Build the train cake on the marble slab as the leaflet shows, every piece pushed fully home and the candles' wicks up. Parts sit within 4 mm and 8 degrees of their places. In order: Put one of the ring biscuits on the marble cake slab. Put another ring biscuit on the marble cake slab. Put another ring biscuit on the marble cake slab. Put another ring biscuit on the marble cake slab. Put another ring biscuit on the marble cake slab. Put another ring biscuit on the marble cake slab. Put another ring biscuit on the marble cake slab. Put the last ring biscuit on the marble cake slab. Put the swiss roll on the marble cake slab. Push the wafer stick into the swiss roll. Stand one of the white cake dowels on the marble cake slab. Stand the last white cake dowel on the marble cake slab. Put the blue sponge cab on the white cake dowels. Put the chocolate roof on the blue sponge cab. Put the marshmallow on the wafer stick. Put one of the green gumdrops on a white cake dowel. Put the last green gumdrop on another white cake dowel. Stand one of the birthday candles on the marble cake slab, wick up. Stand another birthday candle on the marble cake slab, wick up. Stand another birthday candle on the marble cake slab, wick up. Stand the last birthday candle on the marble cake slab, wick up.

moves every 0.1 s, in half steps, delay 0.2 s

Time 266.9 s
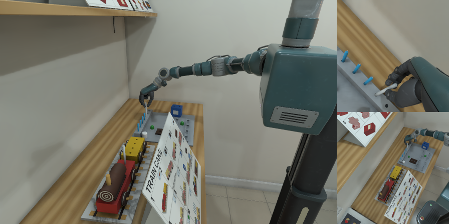C525 R472621535492600500401492488003t515537624i524554625m506556625r490540566l479539559e573554511

Rt500501500i499500500m500500499
Rt500503499i499500499m500500499r500500498l500500499
Rt500505498i499499499m500497499r500500497l500500498
Ri500497500l500500497
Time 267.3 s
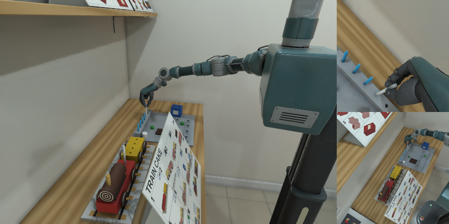C525 R472621535492600500401492488001t515538625i524553625m507555625r490540566l479539559e573554511

Rr500500498
Rt500504499r500501498
hold
hold
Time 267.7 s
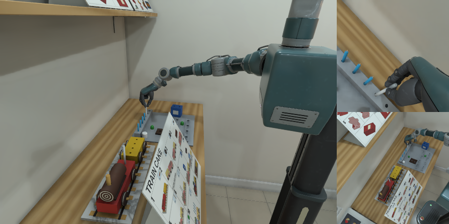C525 R472621535492600500401492488000t515538624i524551626m507554626r490541562l479539556e573554511

hold
hold
R502496496
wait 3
R502474496
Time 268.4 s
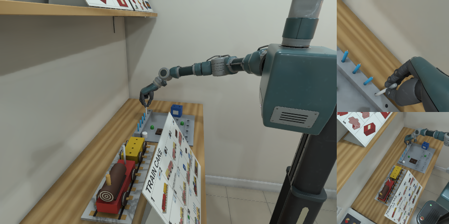C525 R472621535492600500401492488000t515538624i524551626m507554626r490541562l479539556e573554511

R503452493499500498500e505470508
R505440490e508468512
R509446480e515472512
R514456463500498500500
